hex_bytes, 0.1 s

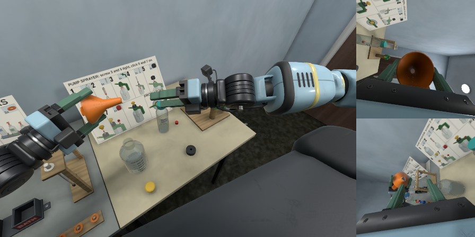R -51 287 333, -95 26 15, 30 83 47, 56. L -219 274 295, 55 -4 84, 0 -100 -5, 80. Base. Head -24 47. Camera 1385, 0 74 68, 100 0 0

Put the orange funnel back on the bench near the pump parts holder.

7CD7398BE81A8139667D780F7E07F177C83E7684C5800800800800800
